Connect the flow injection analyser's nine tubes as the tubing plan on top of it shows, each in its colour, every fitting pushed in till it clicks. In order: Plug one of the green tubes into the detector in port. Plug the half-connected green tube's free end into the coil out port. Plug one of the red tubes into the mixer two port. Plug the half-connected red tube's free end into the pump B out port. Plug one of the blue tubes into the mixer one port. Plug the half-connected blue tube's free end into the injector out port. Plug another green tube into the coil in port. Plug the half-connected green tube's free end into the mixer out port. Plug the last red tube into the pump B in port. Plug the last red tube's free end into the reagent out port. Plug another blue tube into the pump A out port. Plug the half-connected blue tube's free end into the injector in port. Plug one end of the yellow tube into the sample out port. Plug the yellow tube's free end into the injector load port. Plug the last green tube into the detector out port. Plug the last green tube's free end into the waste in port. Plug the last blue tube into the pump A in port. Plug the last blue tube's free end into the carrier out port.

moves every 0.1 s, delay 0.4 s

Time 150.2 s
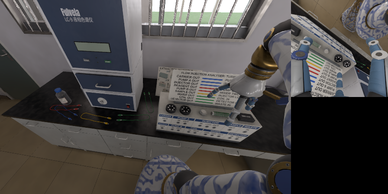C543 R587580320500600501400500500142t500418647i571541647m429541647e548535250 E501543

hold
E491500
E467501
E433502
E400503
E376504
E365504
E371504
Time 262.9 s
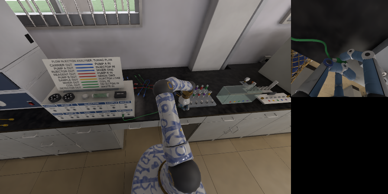C547 R581683389500600500597500525018t500527598i512503628m489503627e524586342 E495547

hold
hold
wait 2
R499501501500502497500
R497503503501503494500
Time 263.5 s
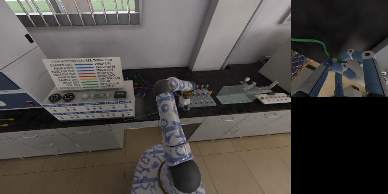C547 R581683389500600500597500525018t500527599i512503628m489503627e525586342 E495547

R496504503502504492500e479508498
R496503503502504491500
R497503503501504491500
R497503503501504492500
R496505503502505492500
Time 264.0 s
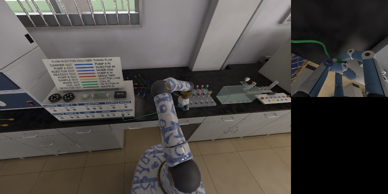C547 R581684389504600501597496523018t500527598i512503628m489503627e522587342 E495547

R496505502502504492500
R498506502501502495500
R499507501500501498500
hold
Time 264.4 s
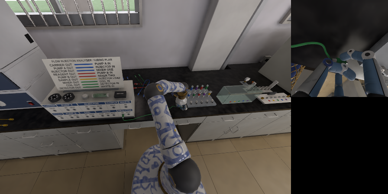C547 R579686391518598502597482516018t500527599i512503628m489503627e514590341 E495547

R500501500
hold
hold
Rt500501503i506504504m495504504
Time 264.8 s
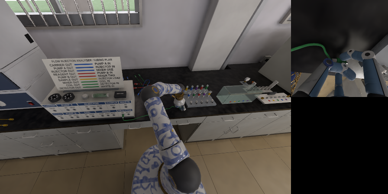C547 R579688391524597503596476512018t500527598i512503628m489503627e509594340 E495547

Rt500501504i511508509m489508509
Ri504508507m496506507
Ri498505505m500503505
Rt500500499i490498502m507497503
Rt500500498i491496502m508495502
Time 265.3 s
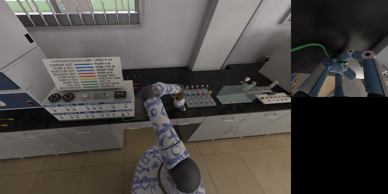C547 R579688391524597503596476512019t500528599i513503628m488504628e509594340 E495547

Ri493493502m507493502
Ri496491502m507492501
Rt500500501i503492504m502494503
Ri512496506m494498505
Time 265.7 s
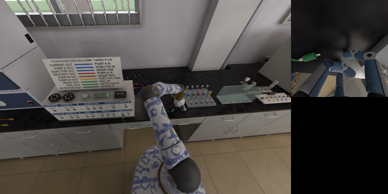C547 R579688392524597503596476512026t500528602i514510636m485509636e509594340 E495547

Rt500500502i523502508m484505508
hold
R499505500
R499499500
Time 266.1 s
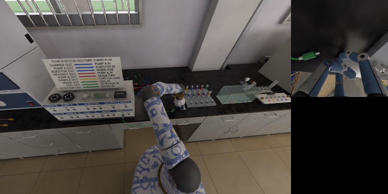C547 R579687392524597503596476512013t500528601i507503638m493502638e509593341 E495547

R499491500500500499500
R497484500501500495500t500500498i496508500m499504499
R495482500501500492500i489506499m504503499
R496488500500500494500i490503500m505501500
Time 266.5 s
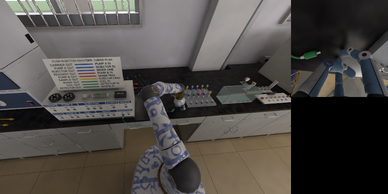C547 R579687392524597503596476512022t500528603i515502640m488504641e509593340 E495547

R499496500i496499502m503500502
R500500500500500499500t500500501i498499502m503499502
Rt500500502
hold
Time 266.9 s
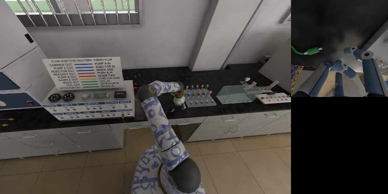C547 R578681391530595504595470512031t500528601i520510644m481509643e504591337 E495547

R500499499500500499500t500489516i487492487m513493487
R496497499501500493500t500467529i492495487m508496487
R492495499501500487500t500465525i500500489m500500489
R490494499502500485500t500470514i509505496m491505496
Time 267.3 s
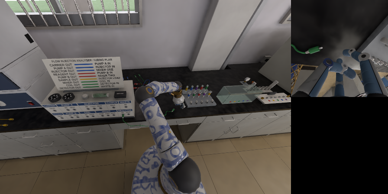C547 R577680391532595504594468512027t500528601i516509646m484509646e502591337 E495547

R493494500502500488500t500478509i506506498
R496497500501500493500t500487504e484514493
R499499500
hold
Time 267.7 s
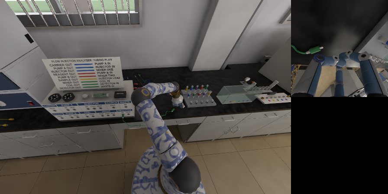C547 R576679391541591505590459511001t500506623i509503635m491503635e496594334 E495547

hold
hold
Rt500510507
Rt500515501
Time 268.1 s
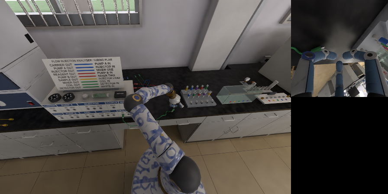C547 R574677391551586507585449511019t500483633i515509633m485509632e489599331 E495547

Rt500522490
Rt500523484
Rt500521483
Rt500519480
Rt500516480
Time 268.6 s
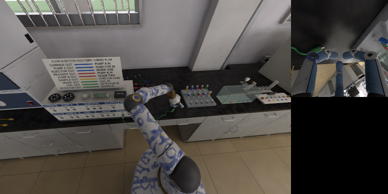C547 R574677391551586507585449511016t500487637i515509633m484509633e489599331 E495547

hold
Rt500504494
hold
hold
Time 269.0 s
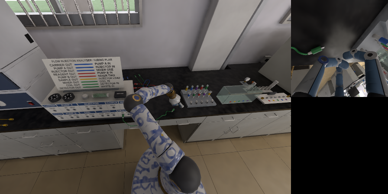C547 R574677391551586507585449511020t500519616i515509633m484509633e489599331 E495547

R497501497499495500500
R494502493499488501500
R490503489499482501500
R488503487499479501500
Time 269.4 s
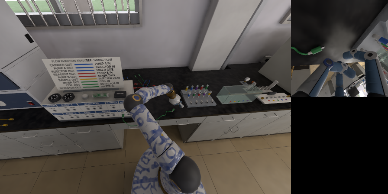C547 R574677391551586507585449511027t500528602i515509633m484509633e489599331 E495547

R486504486499476502500
R486504485499474502500t500500499
R487504485499474502500t500500498e540444490
R487505485498476502500e556446492
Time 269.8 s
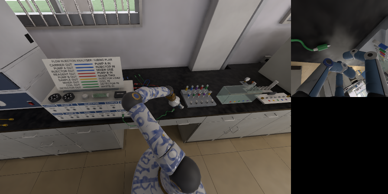C547 R571678388548586516582450528027t500528602i515509633m484509633e488592328 E495547

R489504488498481502500
R492501492499485502500t500500501
R495499496500491501500
Rt500500502
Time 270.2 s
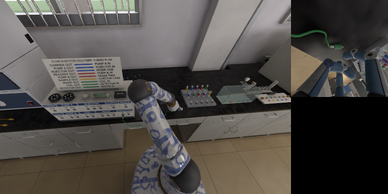C547 R565680382537587531567452556027t500528601i515509633m484509633e498571323 E495547

Rt500500501
hold
R500502501
R497509504499499500500t500500499e507504507
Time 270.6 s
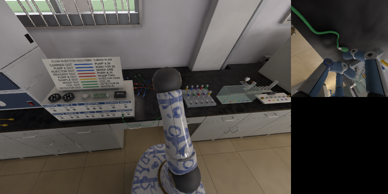C547 R562680380531588537556452567027t500528601i515509633m484509633e521556320 E495547

R494515507t500500498e514507512
R496517505500499501500e517508513
R498515502e518507511
R499509500t500500501
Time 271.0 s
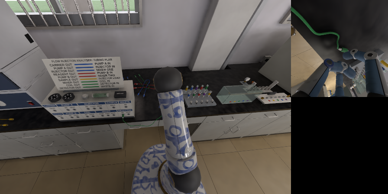C547 R561681380530588537556453568027t500528602i515509633m484509633e522556321 E495547

hold
Rt500500502
hold
hold
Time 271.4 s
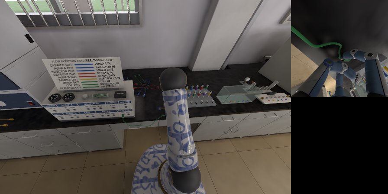C547 R560688382529588536555453569027t500528600i515509633m484509633e528560325 E495547

Ri492495502m508495502
Rt500500498i487492490m513493490
Ri486492489m514492489
Ri487492487m514493487
